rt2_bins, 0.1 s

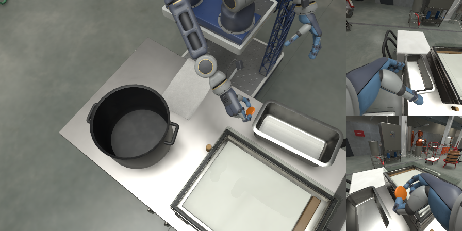R 605 434 286, -38 65 -66, 82 56 8, 17, tips 14 18 91, 15 58 92, 5 38 54, -8 35 49. L 351 456 357, 76 0 -65, 29 -89 35, 81, tips 13 10 103, 18 -89 104, 3 -89 105, -11 -90 102. Camera 1019 537 1164, -26 -32 -91, -61 79 -10

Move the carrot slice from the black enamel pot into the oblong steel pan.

0 118 144 126 128 128 128 249 128 128 128 128 128 128 128 128 128 128 128 128 128 128 128 128 128 128 0 128 128 128 128 128 128 128 128 128 128 128 128
